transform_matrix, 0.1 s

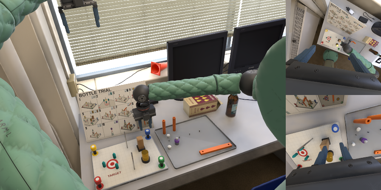R 794 -66 879, 1 0 -100, -17 -99 0, 40. L 897 107 1414, 0 0 -100, 0 -100 0, 110. Base. Camera 66 251 1585, 77 -34 -54, -46 -88 -10
right matrix: 0.986 -0.166 0.007 0.794 -0.166 -0.986 -0.001 -0.066 0.007 0.000 -1.000 0.879; gripper: 0.040
left matrix: 1.000 0.000 -0.001 0.897 0.000 -1.000 0.001 0.107 -0.001 -0.001 -1.000 1.414; gripper: 0.110
base: 0.000 0.000 0.000

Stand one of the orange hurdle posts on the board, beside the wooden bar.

right matrix: 0.989 -0.149 0.006 0.806 -0.149 -0.989 0.000 -0.123 0.006 -0.001 -1.000 0.889; gripper: 0.034
left matrix: 1.000 0.000 -0.002 0.897 0.000 -1.000 0.002 0.105 -0.002 -0.002 -1.000 1.414
